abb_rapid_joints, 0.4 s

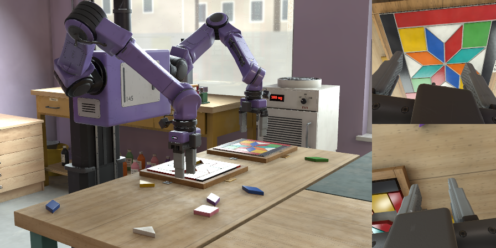R joints 133 29 30 114 -45 -56 66, 452 -177 62, 0 0 -100, 4 -100 0, 44. L joints 169 53 -6 129 -51 -64 -55, 377 345 92, 0 0 -100, -96 27 0, 94. Torso joints 766. Base. Camera 1298 -1292 445, -59 79 -17, 80 60 -1
T_ROB_R: MoveAbsJ [133.4,28.6,30.5,113.9,-45.3,-56.4,66.1], vmax, fine, tool0;
T_ROB_R: g_MoveTo 44.4;
T_ROB_L: MoveAbsJ [169.3,52.8,-5.8,129.2,-51.3,-64.0,-54.6], vmax, fine, tool0;
T_ROB_L: g_MoveTo 94.0;
Set_torso [765.9];
Set_base [0.0,0.0,0.0];

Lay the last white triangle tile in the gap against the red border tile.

T_ROB_R: MoveAbsJ [133.0,42.2,24.5,103.5,-44.7,-63.9,47.9], vmax, fine, tool0;
T_ROB_L: MoveAbsJ [169.2,52.7,-5.8,129.2,-51.3,-64.0,-54.6], vmax, fine, tool0;
